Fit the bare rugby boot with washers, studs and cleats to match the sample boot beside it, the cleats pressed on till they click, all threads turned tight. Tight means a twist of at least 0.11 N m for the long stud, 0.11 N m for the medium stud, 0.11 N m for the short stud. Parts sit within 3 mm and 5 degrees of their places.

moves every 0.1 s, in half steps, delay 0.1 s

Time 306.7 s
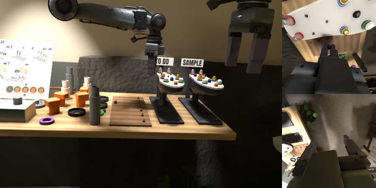C516 R564521383500600500507500400094e480478350 L520546491500600500469500405013e435487460

L568474497
L554494497
L531508497
L511514500
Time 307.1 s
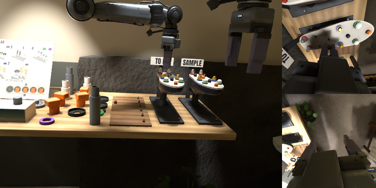C516 R564521383500600500507500400094e480478350 L535540490499600500469500405013e448486464

hold
L500504500
hold
hold
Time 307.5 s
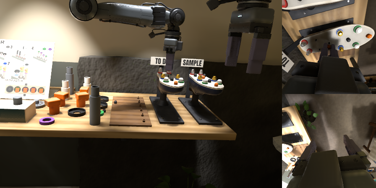C516 R564521383500600500507500400094e480478350 L536542490500600500469500405013e450485464

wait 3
L500502500
L499506499
L500508500
L500510500
L500510500
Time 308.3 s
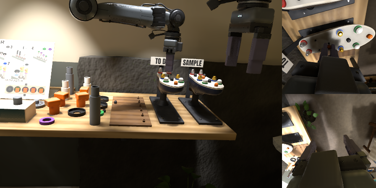C516 R564521383500600500507500400094e480478350 L536543490499600500469500405013e450485464

L500510500
L500510500
L500508500
L500508500
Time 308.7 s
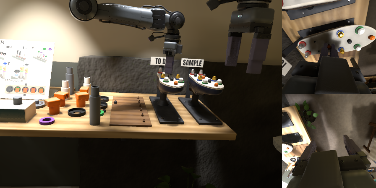C516 R564521383500600500507500400094e480478350 L536546490500600500469500405013e450485464

L500510500
L500510500
L500508500
L500506500
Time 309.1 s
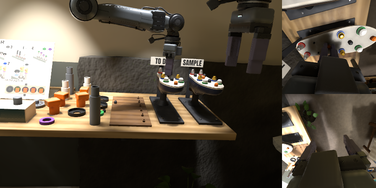C516 R564521383500600500507500400094e480478350 L536548490500600500469500405013e450485464

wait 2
L500504500
L500508500
L500512500
L499516499
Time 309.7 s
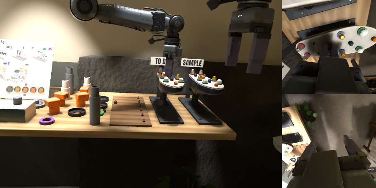C516 R564521383500600500507500400094e480478350 L536548490500600500469500405013e450485464

L499520499
L500522500
hold
hold
